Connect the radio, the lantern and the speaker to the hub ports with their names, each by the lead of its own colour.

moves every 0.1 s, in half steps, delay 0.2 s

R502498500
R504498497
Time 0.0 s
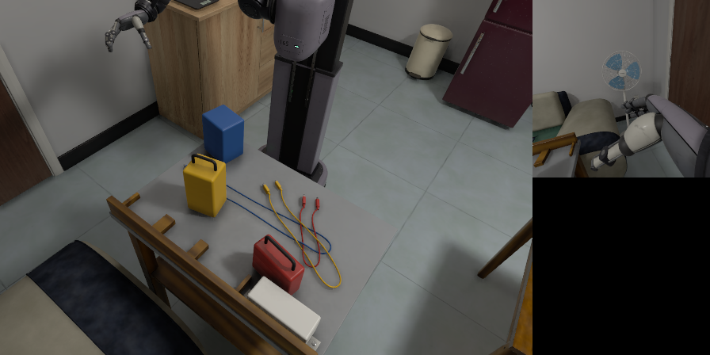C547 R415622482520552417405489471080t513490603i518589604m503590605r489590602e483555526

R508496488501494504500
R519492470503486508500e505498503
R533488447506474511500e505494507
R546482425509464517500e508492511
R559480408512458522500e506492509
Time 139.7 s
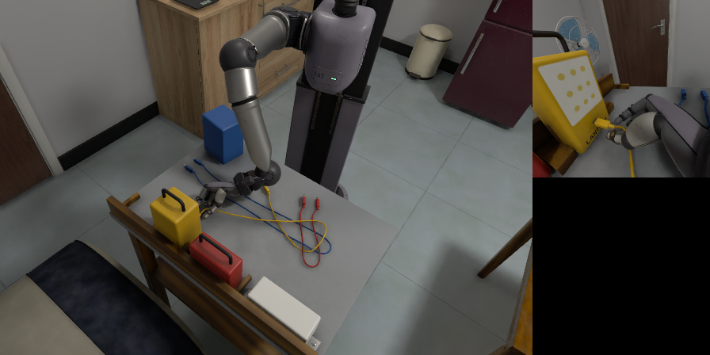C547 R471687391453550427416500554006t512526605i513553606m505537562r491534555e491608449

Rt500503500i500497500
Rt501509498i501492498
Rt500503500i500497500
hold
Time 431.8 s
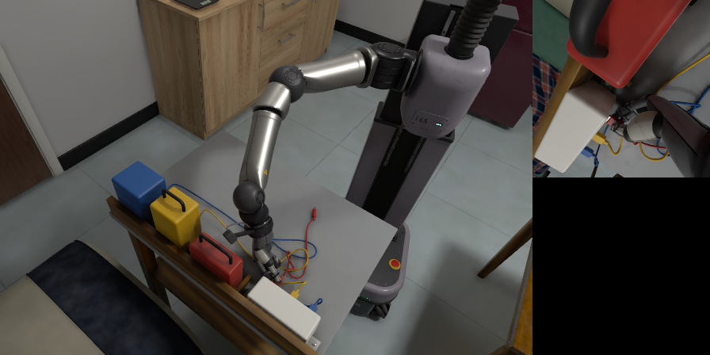C547 R520684345558532425481595526003t513539603i521555607m506555607r492534556e521616437

hold
hold
hold
R502498500498498502500
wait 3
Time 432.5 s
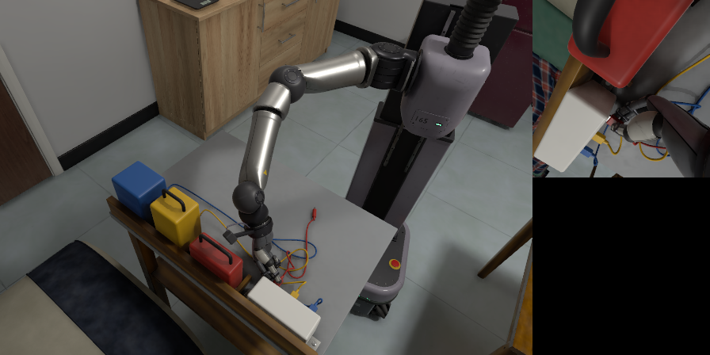C547 R520684345559532426481595526003t513539603i522555607m506555607r492534556e522616437

R504498499500498498500
hold
hold
R502498500
hold
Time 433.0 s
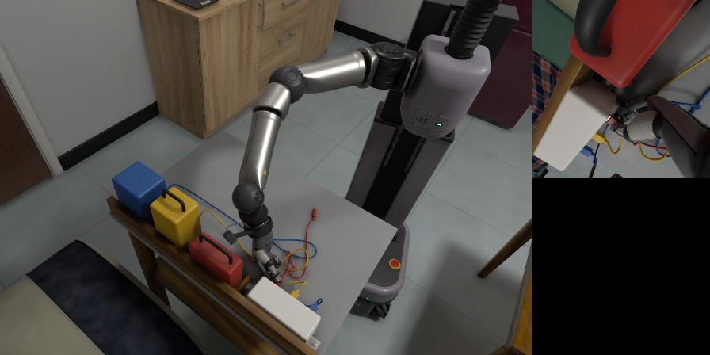C547 R520684345560532426481595525003t513540603i522555607m506555607r492534556e522617437

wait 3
R502498498
R500498498
hold
R499498496
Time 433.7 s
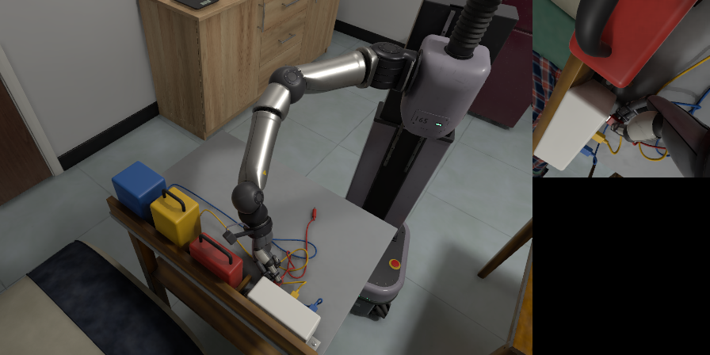C547 R520684345560531426481595525003t513540603i522555607m506555607r492534556e522617437

hold
R499498494
hold
hold
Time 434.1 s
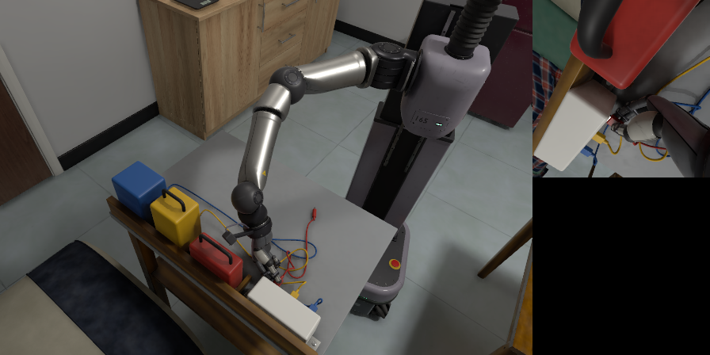C547 R520684345560531427481595525003t513540603i521555607m506555607r492534556e522617437

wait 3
R499496496503500506500
R499496494506500509500
R501494494508500511500
R501494494508500513500
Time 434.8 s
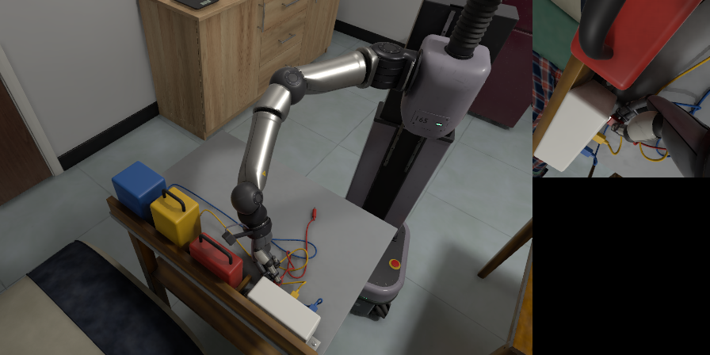C547 R520684345560532427481595526003t512540603i521555607m506556607r492534556e522617436

R499494496506500511500
R499496496
R499498496498500500500
R499498496495500495500
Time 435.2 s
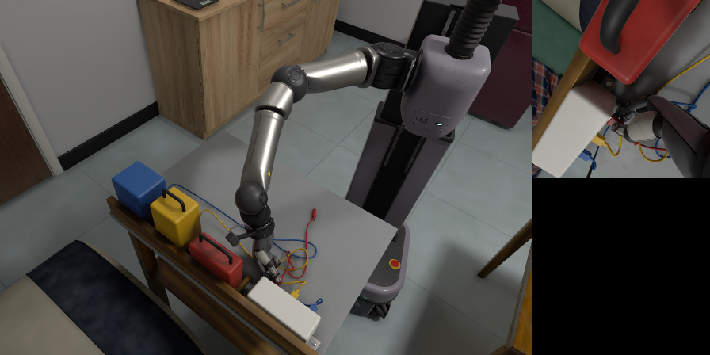C547 R520684344558539429475592530003t512540603i521555607m506556608r492534556e523614435

R497498496492500489500
R497498496490500488500
R497498496488500488500
R497498496488500488500
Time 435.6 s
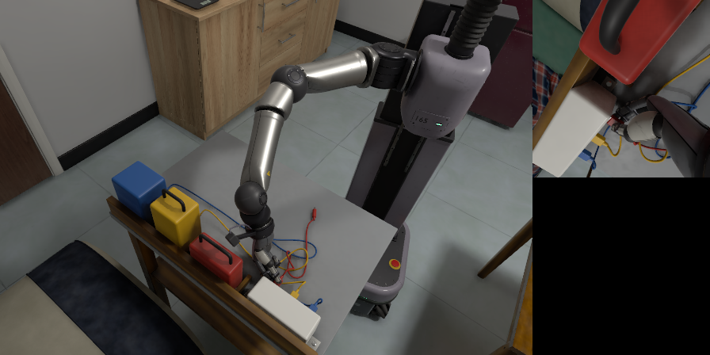C547 R520684344559537428476593529003t512540603i521555607m506556608r492534556e522615435

R498500498488500488500
R497498496490500488500
hold
R497496496498502498500
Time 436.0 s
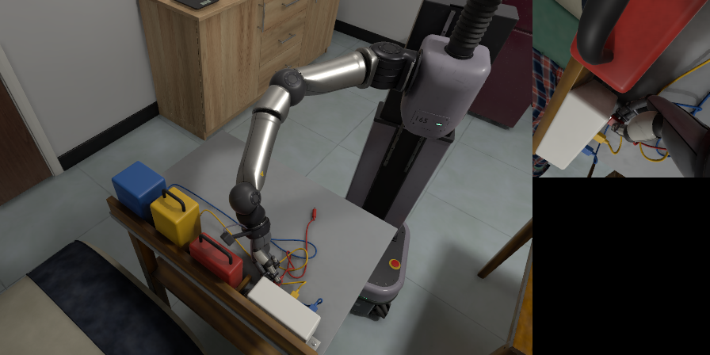C547 R520684345562528427483596523003t512540603i521555607m506556608r492534556e522618436

R499496496503502506500
R499494496506502511500
R499494494506500513500
R499494494506500513500
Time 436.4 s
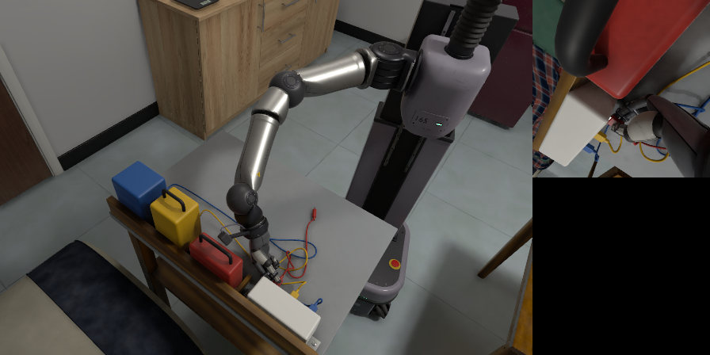C547 R520684345562525426486597522003t512540603i521555607m506556608r492534556e522619437

hold
hold
hold
hold
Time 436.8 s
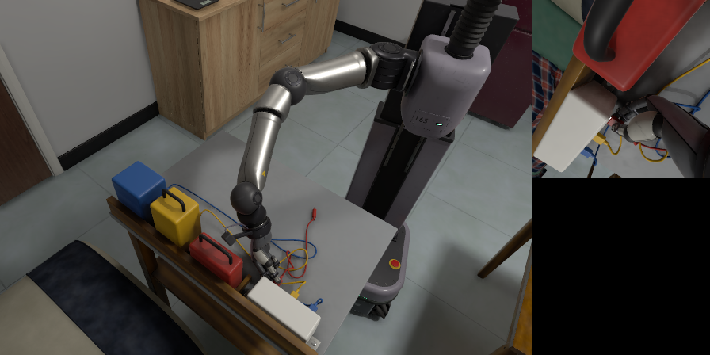C547 R520684345560532427480595526002t512540603i521555607m506556608r492534556e522617436

R499496496503500504500
R499494494507500505500
R499494494509500507500
R499494494509502505500
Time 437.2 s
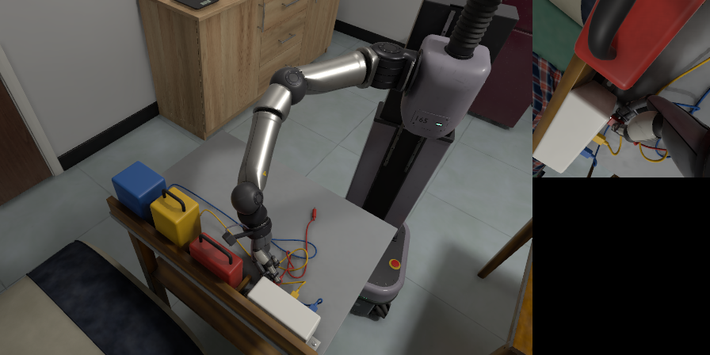C547 R520684345560534428479594527002t512540603i521555607m506556608r492534556e522617436

R499494494504502501500
R499496494499500496500
R497498496494500491500
R497498496492500489500
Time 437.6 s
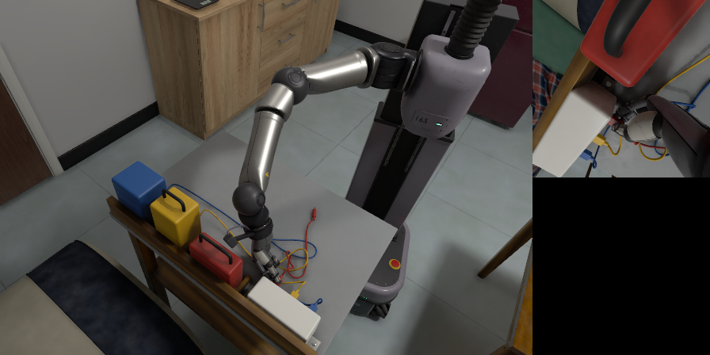C547 R520683344559538429478592531002t512540603i521555607m506556608r492534556e523615434

R497498496490502488500
R497498496490502488500
hold
R497496496498500498500
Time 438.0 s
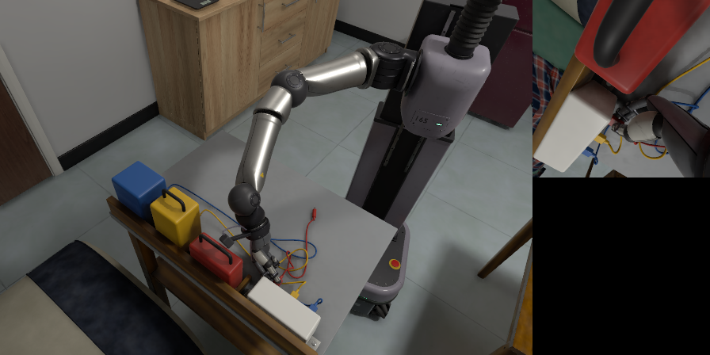C547 R519683344562531428484595528002t512540603i521555607m506556608r492534556e523618434

R499494494503500506500
R499494494506500509500
hold
hold
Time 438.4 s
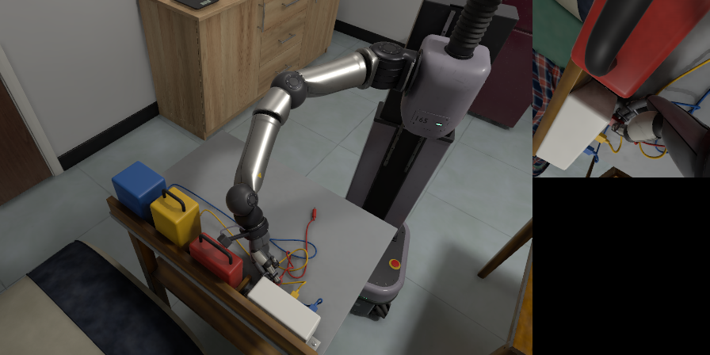C547 R519683344562530428485595527002t512540603i521555607m506556608r492534556e523619435

hold
R499496494503500504500
R499496494503500506500
R499496492505500505500
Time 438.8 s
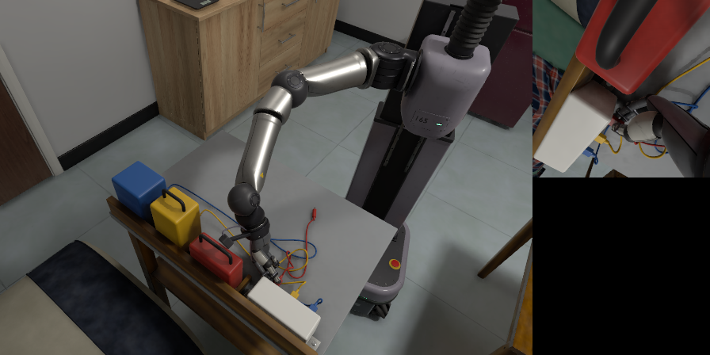C547 R519683344561533428483594529002t512540603i521555607m506556608r492534556e523618434

R499494492503500506500
R497496494500502502500
R497496494497502496500
R495498495495502493500
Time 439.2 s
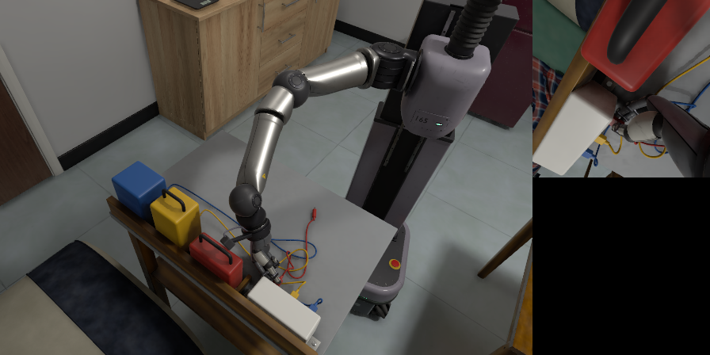C547 R519683344561537430481593532002t511540603i521555607m506556608r492534556e523617433

R495496495495500493500
R497496492496500499500
R497496492500500502500
R497496492501502504500
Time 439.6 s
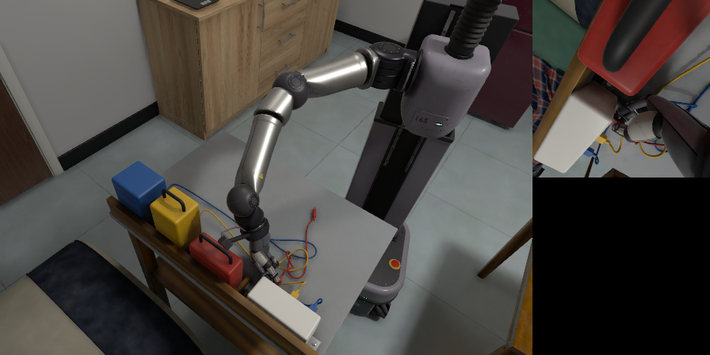C547 R519683344562533429484594530002t511540603i521555607m506556608r492534556e523618433

hold
hold
R497496494
hold
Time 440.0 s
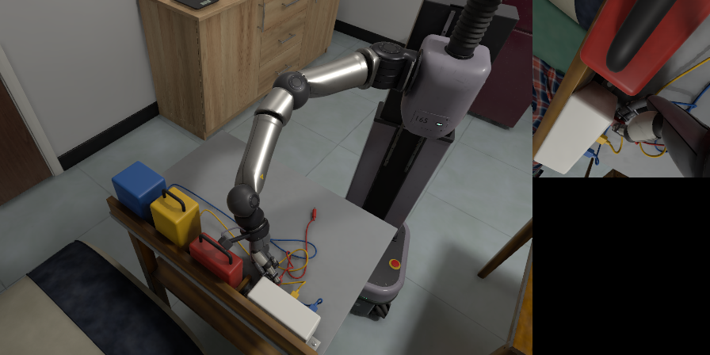C547 R519683344561534429483594531002t511541603i521555607m506556608r492534556e524618433

hold
R499496496498500502500
hold
R500496498
hold
R502498498
